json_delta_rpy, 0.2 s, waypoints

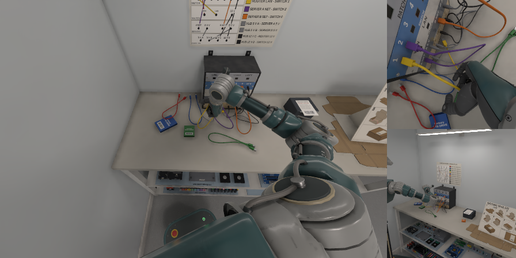R 556 -269 127, 64 41 -64, -28 -65 -70, 21, tips 17 22 106, 17 72 108, 6 43 74, -10 40 66, -21 39 59. Base. Camera 120 -32 632, 53 -21 -82, -37 -93 0

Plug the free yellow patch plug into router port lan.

{"arm": {"position": {"x": -0.8, "y": 0.0, "z": 0.6}, "grip": 0.13, "thumb": {"thumb_x": 0.0, "thumb_y": 4.6, "thumb_z": 0.8}, "index": {"index_x": 1.0, "index_y": -8.7, "index_z": 0.0}, "middle": {"middle_x": 0.0, "middle_y": 0.0, "middle_z": -0.5}, "ring": {"ring_x": -0.1, "ring_y": 0.1, "ring_z": -0.6}, "little": {"little_x": 0.2, "little_y": 0.0, "little_z": 0.1}}, "base": {"forward": -0.3, "left": -0.5, "turn_left": 0.0}}
